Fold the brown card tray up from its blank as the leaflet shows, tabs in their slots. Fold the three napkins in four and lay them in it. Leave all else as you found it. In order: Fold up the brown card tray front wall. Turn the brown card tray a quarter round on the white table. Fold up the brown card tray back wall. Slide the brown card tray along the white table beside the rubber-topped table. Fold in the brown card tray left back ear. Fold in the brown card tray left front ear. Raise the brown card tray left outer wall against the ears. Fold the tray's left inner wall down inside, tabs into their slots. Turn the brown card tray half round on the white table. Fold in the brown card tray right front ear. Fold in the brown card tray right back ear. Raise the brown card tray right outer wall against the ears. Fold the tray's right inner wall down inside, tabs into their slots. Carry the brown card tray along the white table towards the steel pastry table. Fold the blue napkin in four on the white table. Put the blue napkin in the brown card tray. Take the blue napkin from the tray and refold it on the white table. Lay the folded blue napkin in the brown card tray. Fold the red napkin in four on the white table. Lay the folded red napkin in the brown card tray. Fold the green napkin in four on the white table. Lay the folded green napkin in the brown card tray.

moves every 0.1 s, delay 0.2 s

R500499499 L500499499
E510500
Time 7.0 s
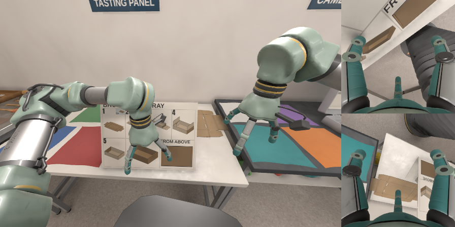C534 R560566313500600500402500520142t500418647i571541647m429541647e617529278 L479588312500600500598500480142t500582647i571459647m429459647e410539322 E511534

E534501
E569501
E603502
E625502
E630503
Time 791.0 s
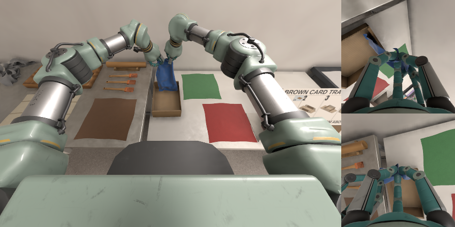C557 R501598410485587546572542444002t500491646i505505647m490504645e552545325 L484601406528584546477460589003t500509647i509495647m493494647e424550323 E500557

R502514489494498499500e491506499 L501513490494502500500
R502513490494498499500 L501512490495502500500
R501513490495498500500 L501513490495502500500
R501513490495498500500 L501512490494502500500
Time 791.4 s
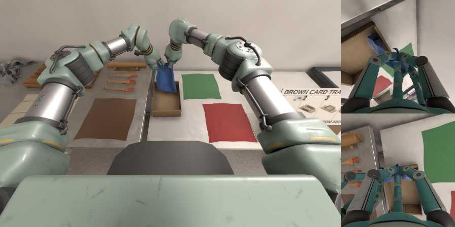C557 R501603407484590540573538443002t500491646i505505647m490504645e551547325 L484606404529587539479466592003t500509647i509495647m493494647e425552323 E500557

R501514489494498500500 L500512490494502500500
R502513489494498500500 L501512490494502500500
R502509491 L500508492
R501504494498499500500 L500504495
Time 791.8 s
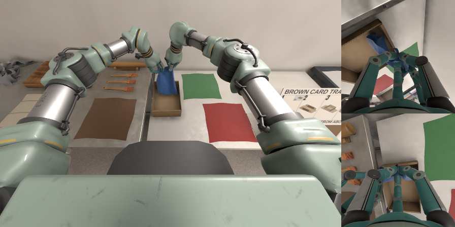C557 R501607404484593534575534443002t500491646i505505647m490504645e550549324 L484610401530590533481472594003t500509647i509495647m493494647e426554323 E500557

R501500496
hold
hold
hold
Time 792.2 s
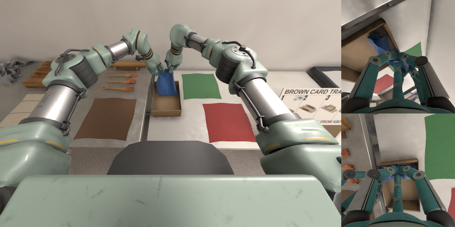C557 R501610403483594531575532443002t500491646i505505647m490504645e549550324 L484612399530591530482474595003t500509647i509495647m493494647e426555323 E500557

hold
hold
R502498497
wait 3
R502500490502501498500 L501500490502499500500
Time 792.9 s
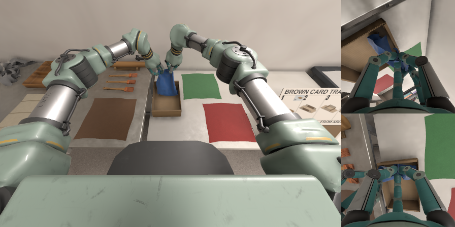C557 R502610403483594531575532443002t500491646i505505647m490504645e550550324 L484612400530590530482474595003t500509647i509495647m493494647e426555323 E500557

R503502481504502497500 L502502481504498499500
R504504473506502496500 L502504473505498499500
R504504471506502496500 L503504471506498498500
R504505471506502497500 L503505472506498498500
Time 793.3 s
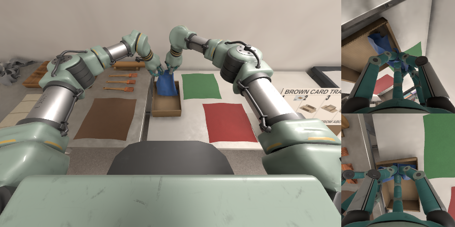C557 R502610401485593533575532443002t500491646i505505647m490504645e553550324 L484612398530590532481473594003t500509647i509495647m493494647e423555322 E500557

R503506473505503497500 L503506473506498498500
R503507475504502498500 L503506475505498498500
R503507477503502498500e510499499 L502506477
R503508478503502498500e508500499 L502508478503499498500
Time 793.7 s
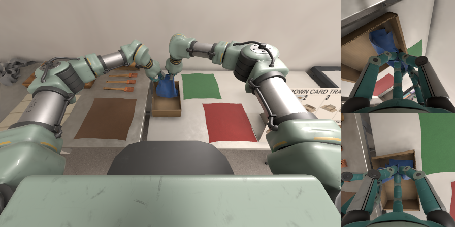C557 R503612391490591540575533443002t500491647i505505647m490504645e563548324 L485614388531586539478466591003t500509647i509495647m493494647e414558319 E500557

R503508479503502499500e505500500 L502508479503499499500
R502509480503502499500 L501509479503499499500
R502509480503501499500 L501508480503499499500
R502510480503501499500 L501508480503499498500
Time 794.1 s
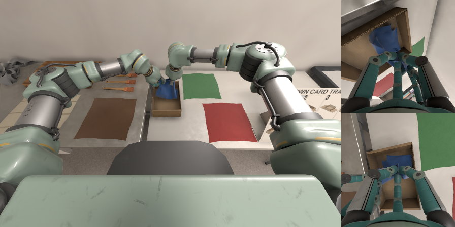C557 R504615386493590543574534442002t500491647i505505647m490504645e567547324 L486617382532584543476463590003t500509647i509495647m493494647e409561317 E500557

R502510481502501499500 L502508481
R502506486 L501505486502499499500
R501502492501501500500
hold
